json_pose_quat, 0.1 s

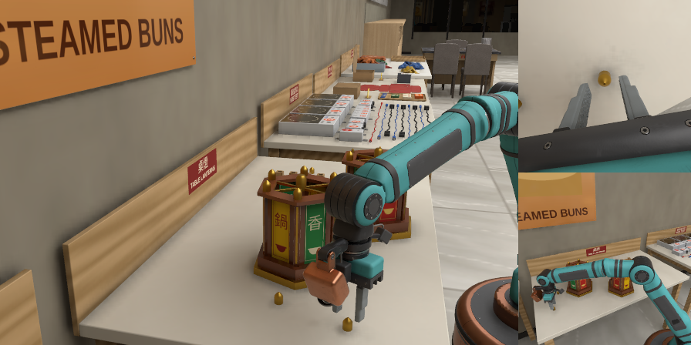R 542 739 43, 0 0 -100, -93 37 0, 38. Camera 417 1602 580, 32 -90 -29, -94 -33 0
{"arm": {"position": [0.542, 0.739, 0.043], "rotation": [0.002, 0.559, -0.829, 0.002], "gripper": 0.038}}

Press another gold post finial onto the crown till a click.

{"arm": {"position": [0.542, 0.739, 0.022]}}
